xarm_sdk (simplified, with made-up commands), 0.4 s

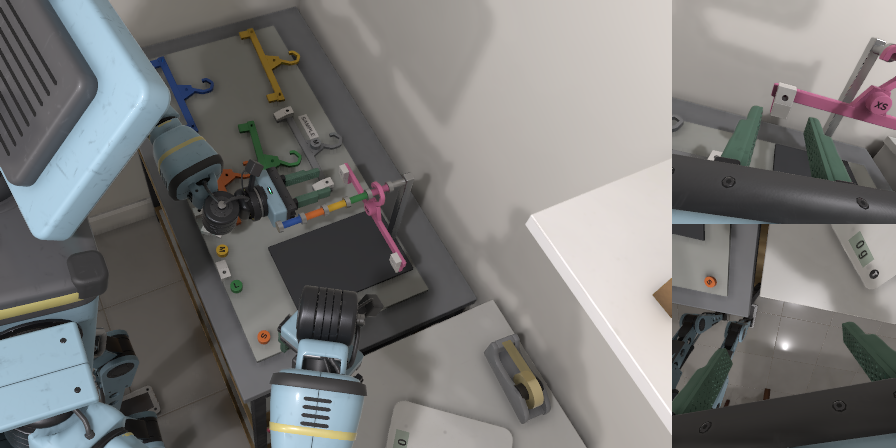R 376 -301 1081, 0 1 -100, 43 -91 -1, 110. L 567 90 938, 100 0 -6, 0 -100 8, 42. Base. Camera 188 -583 2072, 28 43 -86, 90 -42 8
right.set_servo_cartesian([376.2, -301.1, 1080.8, -179.5, 0.0, 25.2])
right.set_gripper_position(850)
left.set_servo_cartesian([566.6, 90.4, 938.5, 126.6, -84.5, 53.4])
left.set_gripper_position(328)
base.move(0.0, 0.0, 0.0)

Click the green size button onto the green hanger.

right.set_servo_cartesian([376.0, -301.2, 1080.5, -179.6, 0.0, 25.2])
left.set_servo_cartesian([494.2, 64.3, 904.0, 138.6, -45.2, 47.0])
base.move(0.0, 0.1, 0.0)
